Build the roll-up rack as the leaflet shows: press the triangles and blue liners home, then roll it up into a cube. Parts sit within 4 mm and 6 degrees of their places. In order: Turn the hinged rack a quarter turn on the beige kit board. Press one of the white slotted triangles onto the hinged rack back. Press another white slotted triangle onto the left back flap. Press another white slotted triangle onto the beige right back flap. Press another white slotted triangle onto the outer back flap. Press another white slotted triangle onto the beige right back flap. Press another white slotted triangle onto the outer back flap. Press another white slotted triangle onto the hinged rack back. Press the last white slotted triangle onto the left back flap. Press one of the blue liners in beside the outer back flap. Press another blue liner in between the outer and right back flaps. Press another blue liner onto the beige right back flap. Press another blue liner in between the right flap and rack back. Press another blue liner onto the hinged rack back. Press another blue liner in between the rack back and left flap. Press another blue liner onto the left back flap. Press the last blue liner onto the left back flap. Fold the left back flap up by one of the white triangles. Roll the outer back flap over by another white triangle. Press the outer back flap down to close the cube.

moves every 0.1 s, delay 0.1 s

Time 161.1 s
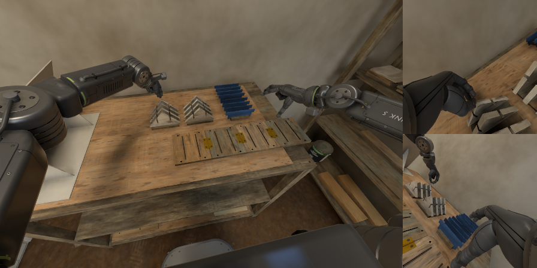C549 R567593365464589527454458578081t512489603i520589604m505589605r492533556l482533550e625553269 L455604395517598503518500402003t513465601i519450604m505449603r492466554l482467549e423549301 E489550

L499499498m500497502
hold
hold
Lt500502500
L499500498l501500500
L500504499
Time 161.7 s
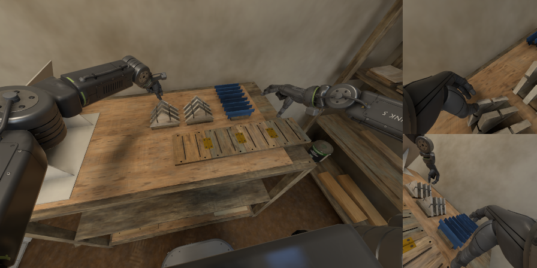C549 R567593365464589527454458578081t512489603i520589604m505589605r492533556l482533550e625553269 L455604395517598503518500402016t513475604i520446605m505446605r492466555l482467550e423549301 E489550

L500509499
L500514499
L500517499
L500516498
L500514498
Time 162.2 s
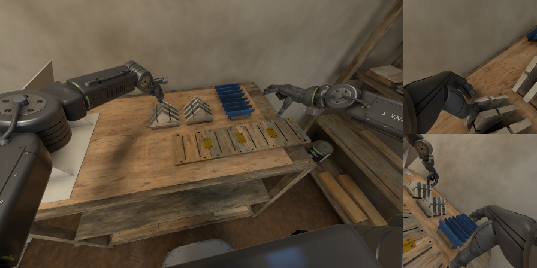C549 R567593365464589527454458578081t512489603i520589604m505589605r492533556l482533550e625553269 L455609395517598503518500402017t513475604i520446605m505446605r492466555l482467550e424551301 E489550

hold
hold
hold
Lt500498500i500502500m500503500
Lt500495500i500505500m500505500
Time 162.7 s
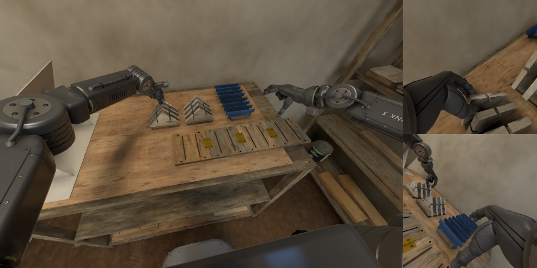C549 R567593365464589527454458578081t512489603i520589604m505589605r492533556l482533550e625553269 L456612395517598503518500402017t513475604i520446605m505446605r492466555l482467550e424553301 E489550

Lm500505500
Lt500496500i500505500m500505500
Lt500501500i500505500m500505500
Lt500498499i499501499m500501499
Lt501492498i499502499m500502498r500500499
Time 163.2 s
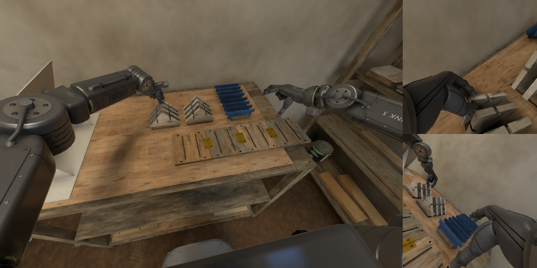C549 R567593365464589527454458578081t512489603i520589604m505589605r492533556l482533550e625553269 L456612395517598503518500402009t513473605i520452606m506452606r492466555l482467550e424553301 E489550

Lt501486496i499502499m499503498r500500497l500500498
L499498498t501486496i499504499m499505498
L499490498t501488496i499506498m499506498
L499480498m500507497r500500498l501500498
L499463499i499507498r500500498
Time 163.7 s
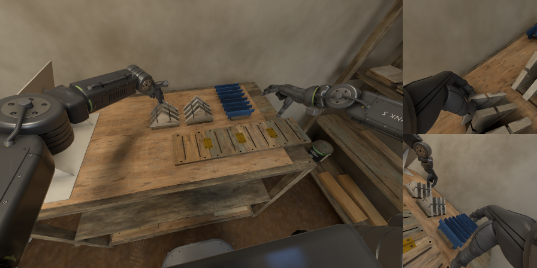C549 R567593365464589527454458578081t512489603i520589604m505589605r492533556l482533550e625553269 L455611395517598503518500402007t513470604i520451605m505451606r492466553l482467548e424553301 E489550

L502450497r500500498l501500498e500472499
L514448492e501469497
L530456484r500500498l500500498e504470498
L546472477e508476499
L556485473e513482501
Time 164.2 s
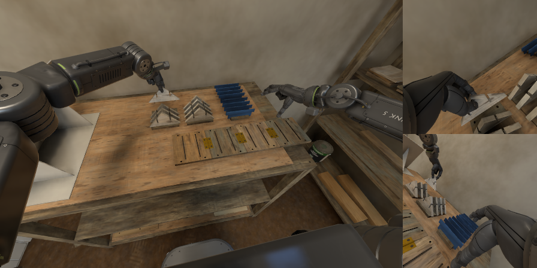C549 R567593365464589527454458578081t512489603i520589604m505589605r492533556l482533550e625553269 L461592392517598503518500402006t513470604i520451606m505451605r492466550l483467545e423542300 E489550

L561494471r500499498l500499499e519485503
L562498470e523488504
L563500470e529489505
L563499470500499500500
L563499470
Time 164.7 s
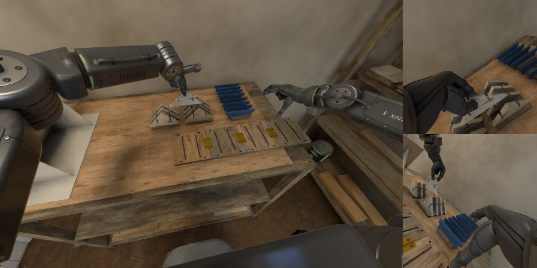C549 R567593365464589527454458578081t512489603i520589604m505589605r492533556l482533550e625553269 L487590381517598503518500402006t513470604i520451606m505451605r492466548l482466544e430535301 E489550

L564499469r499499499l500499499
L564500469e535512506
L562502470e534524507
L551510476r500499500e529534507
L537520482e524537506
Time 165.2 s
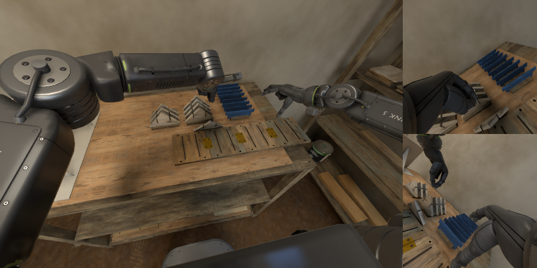C549 R567593365464589527454458578081t512489603i520589604m505589605r492533556l482533550e624553269 L514591369516599503519500402000t513463602i519455604m505456603r491465547l482465543e445536303 E489550

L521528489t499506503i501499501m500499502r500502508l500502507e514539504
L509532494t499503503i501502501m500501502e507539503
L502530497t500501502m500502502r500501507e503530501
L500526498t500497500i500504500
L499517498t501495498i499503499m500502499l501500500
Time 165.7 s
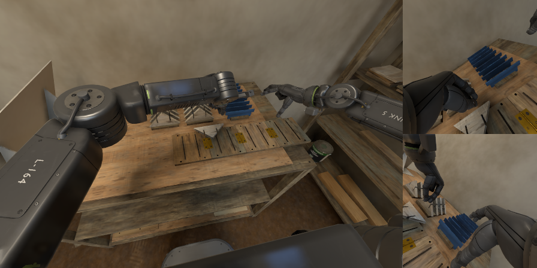C549 R567593365464589527454458578081t512489603i520589604m505589605r492533556l482533550e624553269 L521603365517599503519500402000t513466605i520457606m505457606r491466555l482467550e451551305 E489550

Lt501490496i498505498m500505497r500500498l501500498
Lt501487495i498506497m499506496
Lt500496499i500502499m500502499r500500497
Rt500503501i500498501m500497500 L499497499l500500499
Rt500508502i500494502m500496500r500500499 L497490499501501500500t501500500i500499500m501498500
R498499499t500502501i500498501m500498500 L494479500503501500500t500506500i501493500m500493500r500500502l500500501
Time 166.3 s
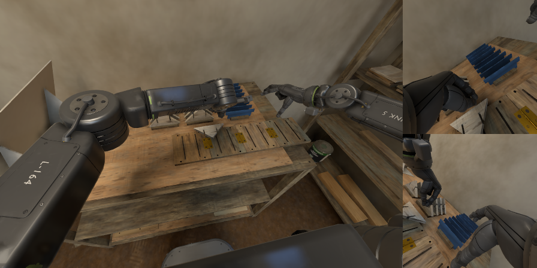C549 R567593365464589527454458578081t512490603i520589604m505589605r492533556l482533550e624553269 L521606365517599503519500402000t512464604i520458605m505458605r492466553l482467548e451554305 E489550

R492501503503500500500t500510502i500494501m500494500l500500499 L488463501505502500500t500511500i500489500m500489500r500500502
R484503508506499501500t500498500i500501500m500501500l501500500 L482449502508504499500i500490500
R471507517511498502500t500497499m500501500 L472442504513506499500r500500502l500500501e464470496
R461509523514497503500t500495499r500500501 L465445506516507499500l500500501
R462509519511499502500 L467458505515507499500m500499500r500500501
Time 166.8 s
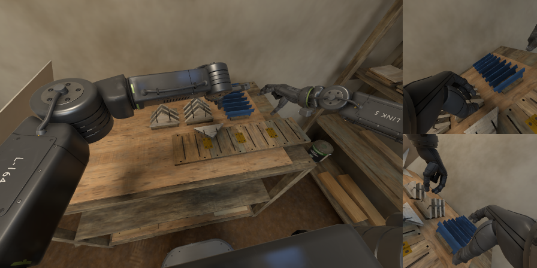C549 R562594369462587531453453575078t513495605i520586606m505586605r492533555l483533550e623553273 L516591366518598511515509402015t513474604i520447605m505447605r492466555l482467549e442546305 E489550

R466507511 L474471504512506499500
R474502504503502500500i500501500 L480480502510505499500
R479500501501502499500 L483484502509504499500
R482499501501503498500e485467520 L483485502508504500500
R482500499499504497500e486475517 L481485502509504500500
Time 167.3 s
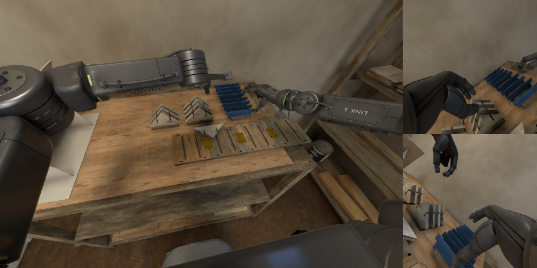C549 R549596375461583540454445570081t513492604i520586605m505586605r492533556l483533550e618546285 L506577369521594527507527404016t513475604i520446605m506446605r492466556l482467549e429541301 E489550

R482500497496505496500e488483514 L479484503509504499500
R481500493494505495500e489486512 L478483503510504499500
R480500491492505495500e489489512 L477481503510505499500
R478500489491506494500e487485513 L476480504512505499500
R472500487488508493500e479478519 L469475505515507499500
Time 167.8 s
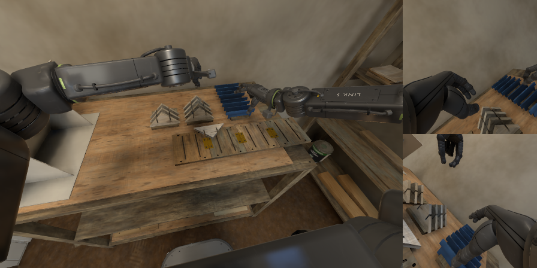C549 R542597374467587538456451575081t513492604i520587605m505586605r492533556l483533550e613538291 L498570371523589538501539408016t513475604i520446605m506446605r492466556l482467549e419540298 E489550

R465500484485510491500e468468525 L464471507517507499500
R460499482483512490500e460465528 L466473506515507499500
R458499480483513489500e455468529 L474480504512505499500
R459499481483513489500e453474528 L485488501
R459501480483513489500e452483528
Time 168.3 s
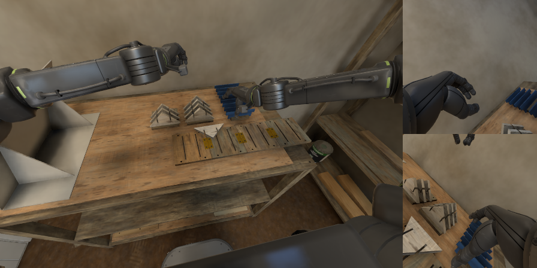C549 R529597368483596523464472589081t513492604i520587605m505586605r492533556l483533550e601527300 L486560375529579553494557418016t513475604i520446605m506446605r492466556l482467549e407541292 E489550

R460505481483512489500e453493528
R463512482484511490500e457505528 L500499499
R472524486488508493500e470522526
R483534491493505496500e485534521
R493534496e495538515
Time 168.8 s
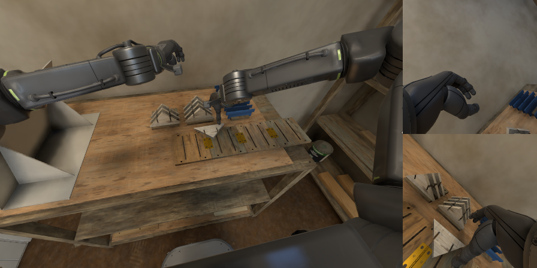C549 R513601360499600501478498597081t513492604i520587605m505586605r492533556l483533550e583525311 L484559375530578555493559420016t513475604i520446605m506446605r492466556l482467549e406541291 E489550

R498528498
R500516499
hold
hold
R500500499500500500500
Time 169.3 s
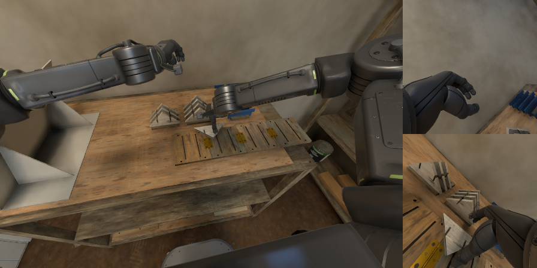C549 R511611359501600499480501598081t513492604i520587605m505586605r492533556l483533550e582535315 L484559375530578555493559420016t513475604i520446605m506446605r492466556l482467549e405541291 E489550

R500500499
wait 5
R501499499 L501499499
hold
hold
hold
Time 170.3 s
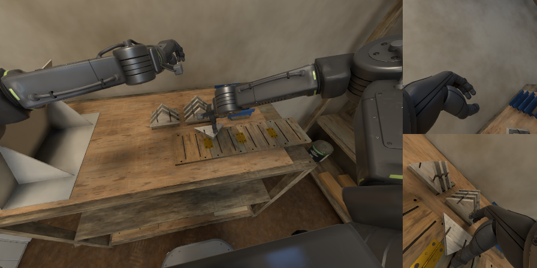C549 R512611359501600499480501598081t513492604i520587605m505586605r492533556l483533550e582535315 L484559375530578555493559420016t513475604i520446605m506446605r492466556l482467549e406541291 E489550

R500500499
R500506499
R499514499
R499521499499500500500
R499524499
R500522499
